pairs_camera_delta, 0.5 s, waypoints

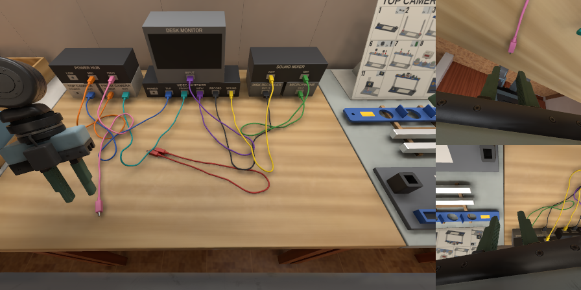R 388 -82 311, -7 38 92, -97 21 -16, 32. L -273 92 368, 18 89 41, 93 -30 23, 29. Base. Head 0 53. Camera 431, 0 -60 -80

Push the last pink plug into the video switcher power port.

R: position x=+0 y=+0 z=+0 | L: position x=+0 y=+7 z=+11 rotation rx=+0.1 ry=+0.1 rz=-0.1 | base forward=+0 left=+0 turn_left=+0.0 | head pan=+0.0 tilt=-0.1
